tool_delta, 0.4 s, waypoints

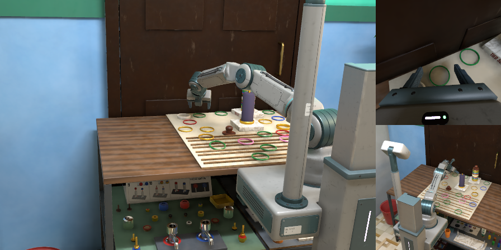R 74 538 1962, 7 70 71, 99 0 -10, 80. Base. Camera 599, 1 31 95, 100 -3 0

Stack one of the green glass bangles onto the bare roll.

R472499526500500500500 B500500500
